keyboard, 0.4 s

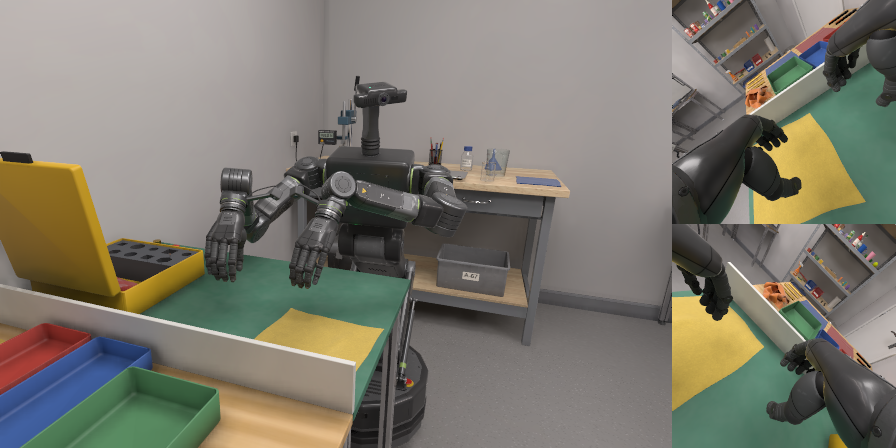R -227 390 908, 2 100 -9, -5 -9 -99, 58, tips 15 10 124, 21 83 126, 4 83 125, -12 84 122, -28 86 109. L -66 392 891, -13 99 -4, 34 8 94, 57, tips 15 -11 124, 21 -83 125, 4 -83 125, -12 -84 122, -27 -82 111. Base. Camera 1307, 1 29 96, 100 -2 0

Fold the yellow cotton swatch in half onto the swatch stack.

R> d22 f12 s11 i1 e3 l1 L> d20 f11 s28 e4 l1
